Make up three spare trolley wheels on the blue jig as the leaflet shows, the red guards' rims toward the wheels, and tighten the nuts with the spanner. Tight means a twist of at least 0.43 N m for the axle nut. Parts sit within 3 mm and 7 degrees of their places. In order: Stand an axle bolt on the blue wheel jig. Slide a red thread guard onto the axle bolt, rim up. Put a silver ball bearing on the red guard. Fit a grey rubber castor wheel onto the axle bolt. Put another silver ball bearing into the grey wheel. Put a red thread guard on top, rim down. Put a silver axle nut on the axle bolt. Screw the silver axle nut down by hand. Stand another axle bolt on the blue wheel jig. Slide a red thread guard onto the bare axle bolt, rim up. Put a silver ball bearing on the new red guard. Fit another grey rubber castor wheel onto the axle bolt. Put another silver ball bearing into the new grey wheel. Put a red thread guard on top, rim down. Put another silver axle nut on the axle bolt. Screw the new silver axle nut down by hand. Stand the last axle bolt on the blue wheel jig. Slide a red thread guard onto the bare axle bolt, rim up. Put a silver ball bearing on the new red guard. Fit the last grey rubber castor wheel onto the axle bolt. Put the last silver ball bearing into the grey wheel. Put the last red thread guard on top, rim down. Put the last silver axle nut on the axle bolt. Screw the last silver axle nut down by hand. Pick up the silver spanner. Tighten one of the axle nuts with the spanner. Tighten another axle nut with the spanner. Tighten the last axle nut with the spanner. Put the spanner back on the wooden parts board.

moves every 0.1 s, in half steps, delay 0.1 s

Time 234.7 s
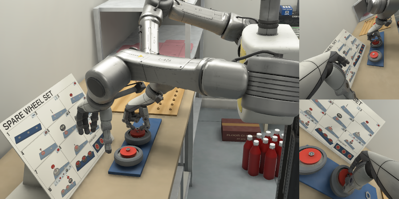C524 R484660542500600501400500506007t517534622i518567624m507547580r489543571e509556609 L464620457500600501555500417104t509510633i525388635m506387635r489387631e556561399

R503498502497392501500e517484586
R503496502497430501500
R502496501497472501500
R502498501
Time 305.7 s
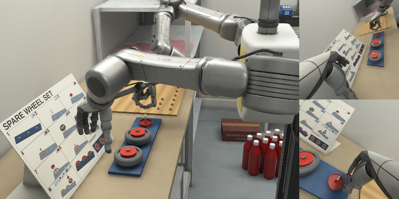C524 R491656579493599489403495522006t517534622i518565624m507548571r489545564e521568655 L464620457500600500555500417104t509510633i525388635m506387635r489387631e556561399

R505498484t500504499
R504500493t499504499
R502500497t499504499
Rt499504498
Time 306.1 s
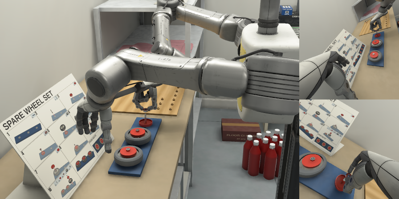C524 R492656575493599488402495520006t517534622i519565624m507548571r489545564e520569653 L464619458500600500555500417104t509510633i525388635m506387635r489387631e556561399

Rt499504498
Rt499504499
Rt499504499
Rt499504499
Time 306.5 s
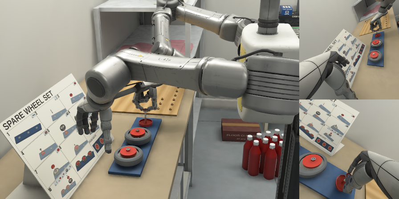C524 R492656575493599488402495520006t517534622i519565624m507548571r489545564e520569653 L464620457500600500555500417104t509510633i525388635m506387635r489387631e556561399

Rt499504499
Rt499504499
Rt499504499
Rt499504499
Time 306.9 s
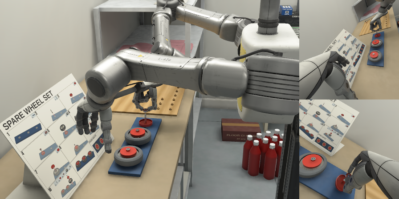C524 R492656575493599488402495520006t517535622i519565624m507548571r489545564e520569653 L464620457500600500555500417104t509510633i525388635m506387635r489387631e556561399

R503498502t499504499
Rt499504499
Rt499504498
Rt499504498
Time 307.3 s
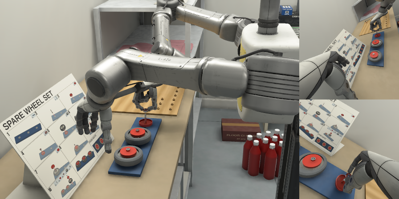C524 R492656575493599488402495520005t517535623i519565624m507548571r489545564e520569654 L464620457500600500555500417104t509510633i525388635m506387635r489387631e556561399

Rt499504499
R501500503501500498500t499504499
R501502503504500493500t499504499
R500502500506500487500t499504499
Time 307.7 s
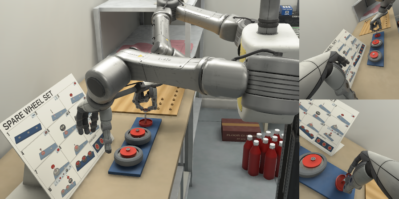C524 R492657575494599489402496520006t517535622i519565624m507548571r489545564e520569653 L464620457500600500555500417104t509510633i525388635m506387635r489387631e556561399

R498502499507500481500t499504499
R498502499506500478500t499504499
R498502499506500478500t499504499
R498504499505500484500t499504498
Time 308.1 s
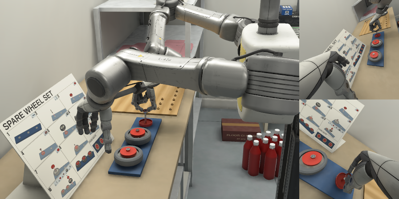C524 R492657575507600493403508521006t517535623i519565624m507548571r489545564e519567651 L464620457500600500555500417104t509510633i525388635m506387635r489387631e556561399

R500508500504500490500t499504498
R502512501t499504499
R503516502t499504499
R503528502t499504499
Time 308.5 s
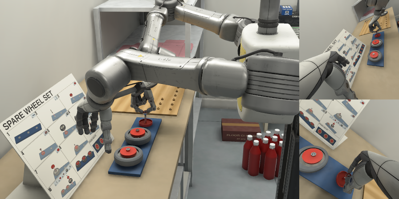C524 R491659575513599496403514521006t517534622i519565624m507548571r489545564e518569650 L464620457500600500555500417104t509510633i525388635m506387635r489387631e556561399

R502542501t499504499
R502544501t499504498
R503534502t499504498
R503518502t499504498
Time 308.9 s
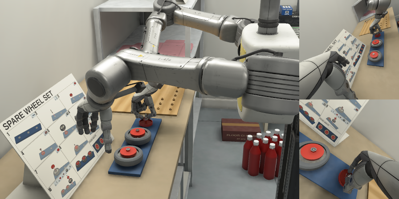C524 R491667575514599496403514521006t517534622i519565624m507548571r489545564e516574649 L464620457500600500555500417104t509510633i525388635m506387635r489387631e556561399

R503506502t499504499
R503502502t499504499
Rt499504499
Rt499504499
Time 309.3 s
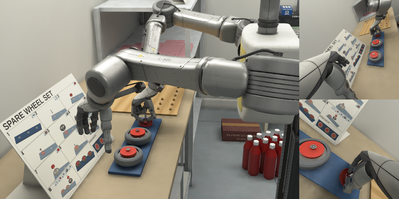C524 R491669575513599496403514521006t517534622i519565624m507548571r489545564e516575649 L464620457500600500555500417104t509510633i525388635m506387635r489387631e556561399

Rt500502499i500498499
R503498502500502500500t500500499i500500501
Rt500499500i500501500
hold
